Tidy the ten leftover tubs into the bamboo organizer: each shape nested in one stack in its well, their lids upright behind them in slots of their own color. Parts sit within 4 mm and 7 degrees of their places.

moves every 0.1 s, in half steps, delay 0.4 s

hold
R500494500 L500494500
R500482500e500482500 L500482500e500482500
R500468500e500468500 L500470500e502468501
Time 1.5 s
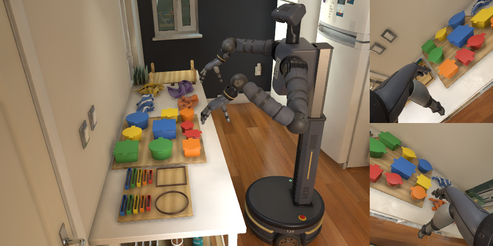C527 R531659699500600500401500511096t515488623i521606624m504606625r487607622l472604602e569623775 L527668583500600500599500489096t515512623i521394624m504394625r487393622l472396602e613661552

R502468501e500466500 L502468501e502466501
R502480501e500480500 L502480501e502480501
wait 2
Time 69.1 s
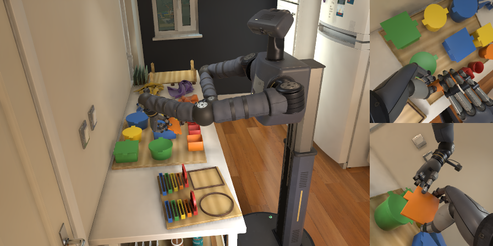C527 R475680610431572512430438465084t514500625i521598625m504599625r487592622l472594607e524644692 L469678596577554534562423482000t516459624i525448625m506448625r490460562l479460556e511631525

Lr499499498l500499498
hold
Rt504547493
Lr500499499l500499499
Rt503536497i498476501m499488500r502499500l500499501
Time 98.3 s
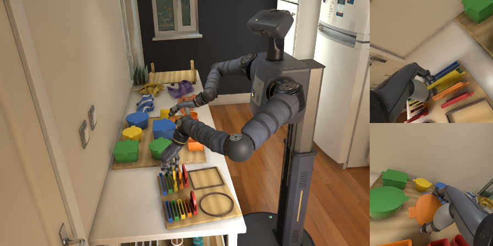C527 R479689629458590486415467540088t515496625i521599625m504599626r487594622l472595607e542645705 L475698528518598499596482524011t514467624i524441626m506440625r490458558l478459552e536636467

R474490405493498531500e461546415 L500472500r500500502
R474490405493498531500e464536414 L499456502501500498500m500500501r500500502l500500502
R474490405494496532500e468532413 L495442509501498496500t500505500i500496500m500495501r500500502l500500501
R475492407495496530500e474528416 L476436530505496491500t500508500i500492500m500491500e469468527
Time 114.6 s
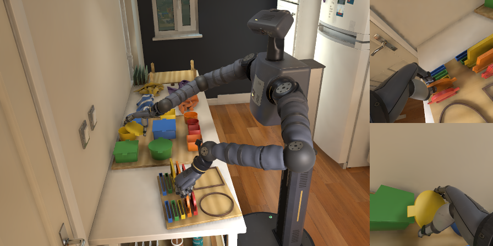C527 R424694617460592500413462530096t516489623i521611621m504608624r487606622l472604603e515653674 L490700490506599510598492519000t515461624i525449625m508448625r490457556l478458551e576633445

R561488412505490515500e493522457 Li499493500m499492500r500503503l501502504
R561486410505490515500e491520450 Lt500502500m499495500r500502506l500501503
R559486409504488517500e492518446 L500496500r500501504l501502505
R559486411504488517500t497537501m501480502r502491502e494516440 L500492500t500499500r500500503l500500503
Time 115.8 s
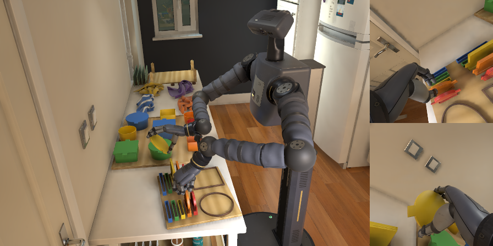C527 R460685560431572496428431505096t516489623i521611621m504608624r487606622l472604603e512665644 L489694490506599510598492519014t515468624i524439625m506439625r490460564l478460558e577632445

L447466585519500471500e396508551
L449468586521498472500e403502555
L451468586521498472500e406500563
L451468586521498472500e410498571
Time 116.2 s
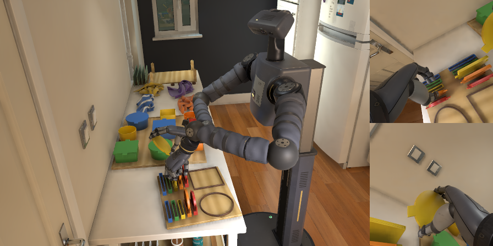C527 R462684558430571495429430504096t516489623i521611621m504608624r487606622l472604603e512666641 L482683502520596520595476518029t515475624i524431625m506431625r490460566l478460559e565632448

L446470582521498472500
L436470574519498471500
L433474558519498473500
L435478538515498478500
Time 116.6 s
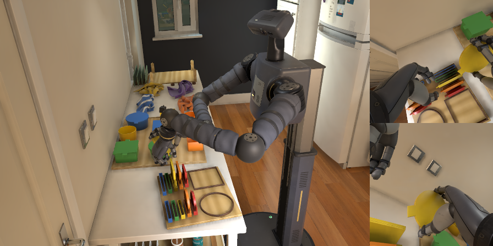C527 R462684558430571495429430504096t516489623i521611621m504608624r487606622l472604603e512666641 L472676522540585535587453513029t515475624i524431625m506431625r490460566l479461560e543632460

L436482523513498483500
L446486518511498487500
L463496518509498488500
L477502517505498491500
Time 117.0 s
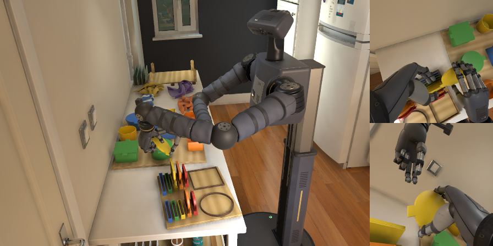C527 R462684558430571495429430504096t516489623i521611621m504608624r487606622l472604603e512666641 L459669537557568547575434506030t515475624i524431625m506431625r490460566l479461560e525631479

L479504516505498493500
L481504516505500493500
L497510518
L516518521
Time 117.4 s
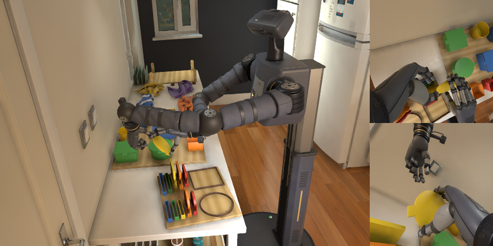C527 R462684558430571495429430504096t516489623i521611621m504608624r487606622l472604603e512666641 L449666542563558552567426501030t515475624i524431625m506431625r490460566l479461560e515627499

L518516509500498500500
L511506500
hold
hold
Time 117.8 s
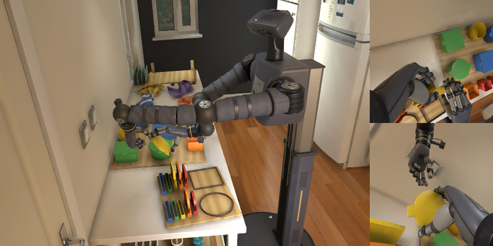C527 R462684558430571495429430504096t516489623i521611621m504608624r487606622l472604603e512666641 L447668546565554553564423499030t515475624i524431625m506431625r490460566l479461560e511624512

hold
hold
L509508505
L518514515
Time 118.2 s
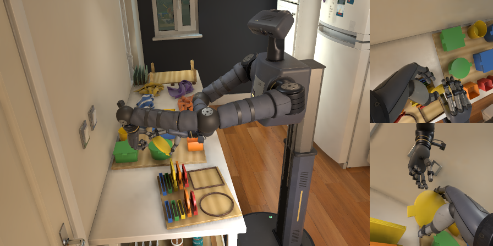C527 R462684558430571495429430504096t516489623i521611621m504608624r487606622l472604603e512666641 L449669547565554554564423499030t515475624i524431625m506431625r490460566l479461560e513628505

L523518519
L523518519
L519516518500502500500
L516514514
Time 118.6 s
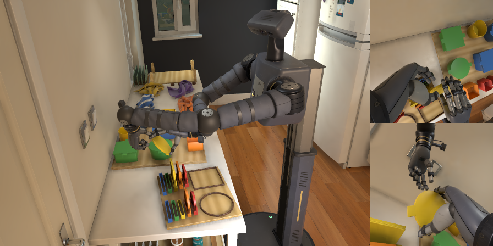C527 R462684558430571495429430504096t516489623i521611621m504608624r487606622l472604603e512666641 L450671548565554554564423499030t515475624i524431625m506431625r490460566l479461560e513629504

L510508508
hold
hold
Lt500496500i500504500m500504500
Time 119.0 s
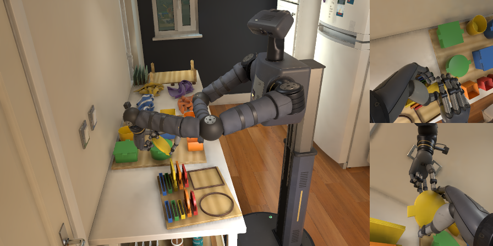C527 R462684558430571495429430504096t516489623i521611621m504608624r487606622l472604603e512666641 L455674552565554553564424498030t515475624i524431625m506431625r490460566l479461560e515634500

Lt500495500i500505500m500505500
Lt500495500
Rt496537501i499469506m501481502r502492502 Lt500496500i500505500m500505500
Lt500496500i500505500m500505500
Li500505500m500505500
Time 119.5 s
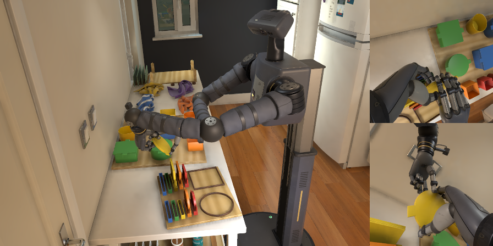C527 R462684558430571495429430504096t516489623i521611621m504608624r487606622l472604603e512666641 L456675553565554553564423498028t515475624i524431625m506431625r490460566l479461560e516635499

Lt500496500i500505500m500505500
Lt500496500i500505500m500505500
Lt500496500i500505500m500505500
Lt500496500i500505500m500505500
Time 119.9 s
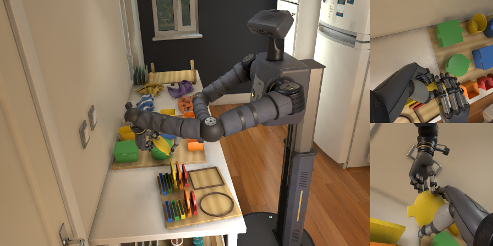C527 R462684558430571495429430504096t515489623i522610621m504608624r488606622l472604603e512666641 L456675553565554553564423498016t515469624i524438625m506438625r490460566l479461560e516635499

Lt500496500i500506500m500505500
Lt500496500m500502500
Lt500499499i499502499
Rt498537501 Lt501483493i497509495m499508495r500500498l500500499
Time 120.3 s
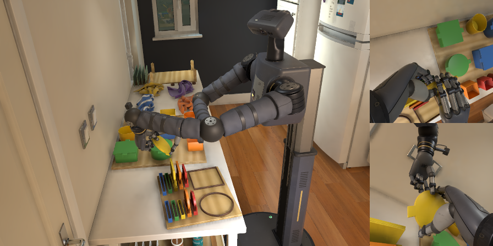C527 R462684558430571495429430504096t515489623i522610621m504608624r488606622l472604603e512666641 L456675553565554553564423498006t515465624i524444626m506444625r490460566l479461560e516635499

Lt504468483i495517491m499516490r500500497l500500497
Lt506458474i494522488m498521486l501500497
Lt506460476m499520487r500500497
Lr500500497l501499497
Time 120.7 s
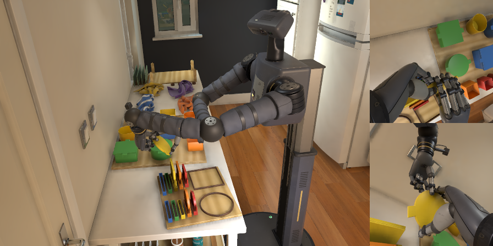C527 R462684558430571495429430504096t515489623i522611621m504608624r488606622l472604603e512666641 L455675553565554553564423498001t515463625i525447626m506447626r490460566l479461560e516635499

hold
Lr500500497
Lr500500497l500500498
Rt499537501
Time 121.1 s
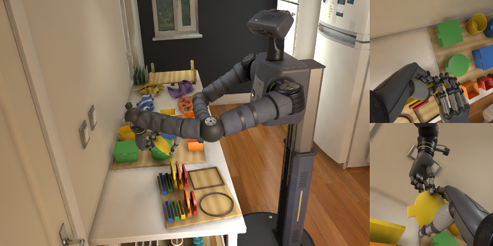C527 R462684558430571495429430504096t515489623i522611621m504608624r488606622l472604603e512666641 L456675553565554553564424498000t515460623i524448625m506448625r490460563l479461557e516635499

Lr500499497l500500498
Rt499529503i498477505m500486502r501494502
Rt499509502i499492503m500495501r500498501
Rt499499500i500501500m500501500r500501500 Lr499499499l500499499
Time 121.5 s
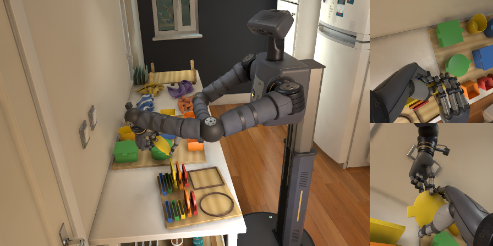C527 R462684558430571495429430504096t515489623i522611621m504608624r488606622l472604603e512666641 L456675553565554553564424498000t515460623i524448625m506448625r490460559l479460554e516635499

Rt499499500i500502499m500502499r500502499l500502499
Rt499499500i500503498m500503498r500504498l500504497
Rt500499499i500503497m500504497r500505497 Lr500498499l500499499
Rt500490495i499511492m500509493r500508495l500510493
Rt500487492i499511492m500510493r500508495
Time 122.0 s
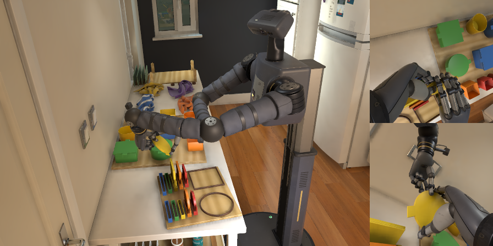C527 R462684558430571495429430504096t516486622i522613621m504610624r488607622l472604603e512666641 L456675553565554553564424499000t515460623i524448625m506448625r490459557l479459552e516635499

Rt499491495i499506496m500506497r500506496
Rt499498498i500498502m500499501
Rt500502500i500494504
Ri500494504
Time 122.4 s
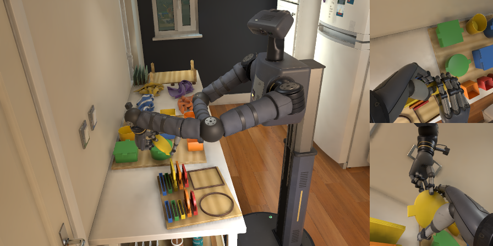C527 R462684558430571495429430504096t515480620i522620615m504617619r488614618l472609599e512666641 L456675553565554553564424498000t515460623i524448625m506448625r490457556l478458551e516635499

hold
hold
hold
hold
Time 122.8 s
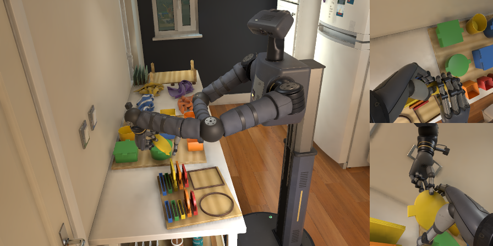C527 R462684558430571495429430504096t515476616i521620615m504618618r488618615l472613596e512666641 L456675553565554553564423498000t515460623i524448625m506448625r490457556l478458551e516635499

R504496500
R519480501
R527468508501500498500t500499499i500501499m500502499r500501499l500503497 L497500497
R496480528503500486500 L481506487497500501500
R454502549503498474500e490476550 L466512470492502504500
R427518558503496469500e490470560 L468512441485506507500
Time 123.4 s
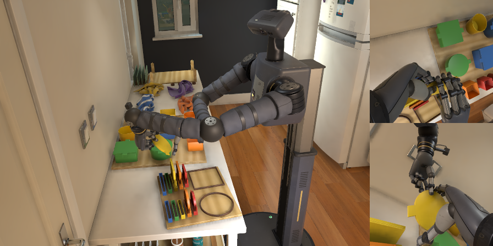C527 R462684558430571495429430504096t515476616i521617617m504618618r488618615l472613596e512666641 L456675553565554553564423498000t515460623i524448625m506448625r490457556l478458551e516635499

R416528560501496468500e494472555 L479506413479508511500
R414530560503498469500e495472547 L494502395475510514500
R415528556503498469500e493470536 L508502392475510514500
R415530556504496467500 L528504397474510514500e532490414
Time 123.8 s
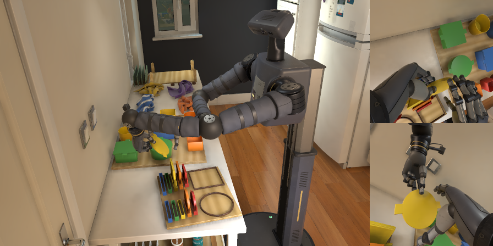C527 R461681563437578496422437502096t515475615i521618616m504619617r488619614l473614595e511663646 L452676549565556551565424500000t515460623i524448625m506448625r490457556l478458551e514633503

R414532560504496467500 L543504407474510514500
R413532562503498469500 L559504417476510512500
R414532560503498469500 L567506423477510511500
R418530555503496469500 L562512425481508510500
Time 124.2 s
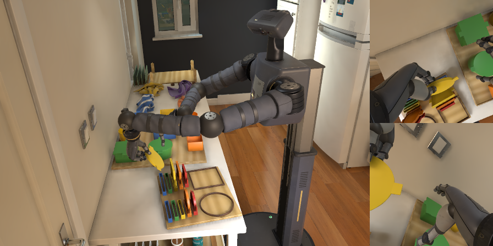C527 R443688576458591497409458499096t515475615i521618616m504620617r488619614l473614595e509657656 L450678528562569536572431508000t515460623i524448625m506448625r490457556l478458551e516629495

R422530550502496471500 L550522429487506506500
R438526541501498479500 L533532433493504502500
R457520529503498486500l499502498 L520536441
R477510515 L516534452e525504479
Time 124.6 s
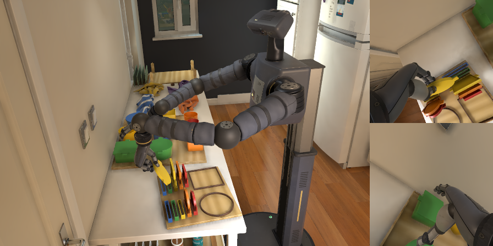C527 R425695590482598499402482496096t515475615i521618616m504620617r488619614l473614595e507651657 L461680508557580517579441514000t515460623i524448625m506448625r490457556l478458551e528629474

R494502504501500498500 L512524462
L508512479
R502500501 L502504494
hold
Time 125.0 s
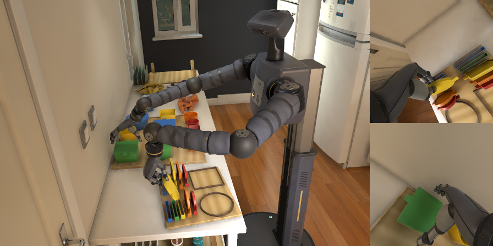C527 R412701598499600499400499494096t515475615i521618616m504620617r488619614l473614595e503646647 L469686493555583510581444516000t515460623i524448625m506448625r490457556l478458551e538631464

hold
hold
hold
hold
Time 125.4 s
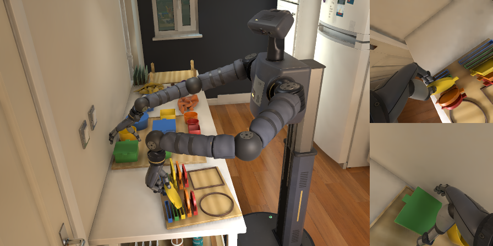C527 R411701599500600500400500494096t515475615i521618616m504620617r488619614l472613596e503646646 L471690488555583511581444516000t515460623i524448625m506448625r490457556l478458551e541631462

R502498501
hold
R500500500
hold
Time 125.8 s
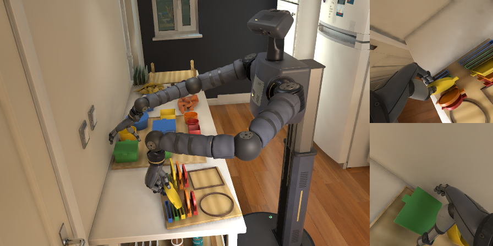C527 R411701599500600500400500494096t515475615i521618616m504620617r488619614l472613596e503646646 L471690488555583511581444516000t515460623i524448625m506448625r490457556l478458551e541631462

hold
R500512500 L501498503494500504500
R500526500 L502500505489498507500
R500534500 L505508504
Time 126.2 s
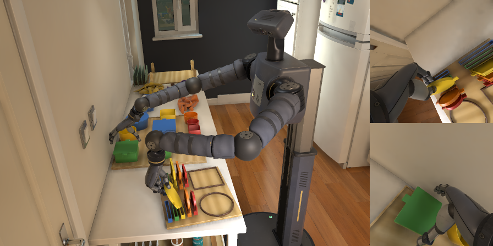C527 R411701599500600500400500494096t515475615i521618616m504620617r488619614l472613595e503646646 L471690488555583511581444516000t515460623i524448625m506448625r490457556l478458551e541631462

R500534500 L508514501
R501530498 L509516499
R500524500 L508514501
R500514500 L507510503
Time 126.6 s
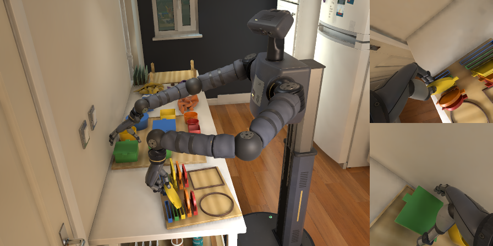C527 R411704599500600500400500494096t515475615i521618616m504620617r488619614l472614595e503647645 L471690488553585507583447518000t515460623i524448625m506448625r490457556l478458551e541631461

Rt500501502i500497502m500496503r500496503l500492506 L506508502
Rt500511507i500489507m500488507r500489507l500489508 L504506501
Rm500488507r500489507 L502504501
Rt500504502i500499500m500494502r500496503l499498501
